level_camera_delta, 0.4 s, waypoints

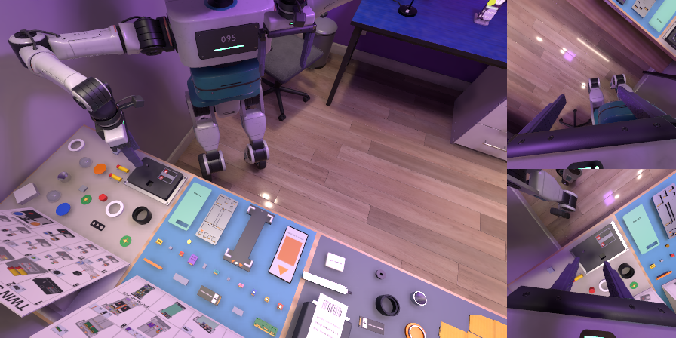R -366 681 436, 0 100 0, 39 0 -92, 58. L 101 527 676, 0 100 0, -96 0 -29, 128. Base. Camera 826, 1 87 49, 100 -2 0

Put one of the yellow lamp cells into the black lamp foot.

R421554494500567500479 L500500500500500500500 B500500500
